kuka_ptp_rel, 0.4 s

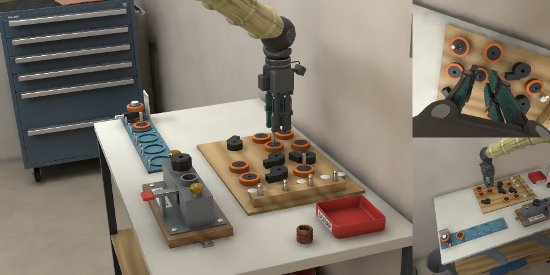R joints 99 11 40 57 -51 -58 33, 957 -112 83, 0 0 -100, -4 -100 0, 25. Torso joints 811. Camera 311 -1546 686, 28 88 -38, 95 -32 -6

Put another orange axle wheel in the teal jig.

PTP_REL {A1 -2.07, A2 -0.74, A3 -0.46, A4 -1.83, A5 0.22, A6 1.00, A7 -1.14}
